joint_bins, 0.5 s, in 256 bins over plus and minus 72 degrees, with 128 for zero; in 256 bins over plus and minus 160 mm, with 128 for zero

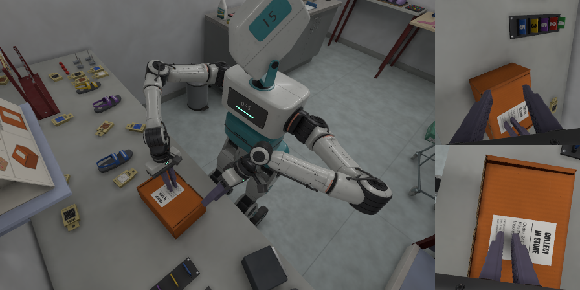R joints 106 18 -110 80 -65 69 -36, 515 -27 929, 0 21 -98, 100 3 1, 14. L joints 111 58 -98 130 -102 67 -15, 469 152 1017, 52 -24 -82, 84 3 53, 54. Torso joints 334. Base. Camera 728 393 1730, -48 -44 -76, -72 69 6

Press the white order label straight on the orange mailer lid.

138 139 132 135 131 136 126 77 134 146 129 102 163 133 78 158 128 128 128 128
